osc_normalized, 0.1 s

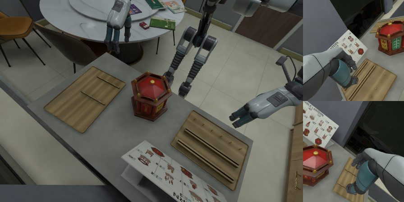R 581 -184 306, 3 -1 -100, 99 12 3, 70, tips 21 13 153, 34 103 155, 9 103 154. L 566 404 255, 0 -1 -100, -91 42 0, 22, tips 21 -36 153, 33 -79 154, 9 -79 155. Base. Camera 970 216 704, -48 -24 -85, -57 81 9

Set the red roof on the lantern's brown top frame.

[0.000, -0.006, 0.001, 0.000, 0.000, 0.000, -0.17, 0.000, 0.000, 0.000, 0.000, 0.000, 0.000, 0.000, 0.000, 0.000, 0.000, 0.000, 0.000, 0.000, 0.000, 0.000, 0.62, 0.000, 0.000, 0.000, 0.000, 0.000, 0.000, 0.000, 0.000, 0.000, 0.000, 0.000, 0.000]
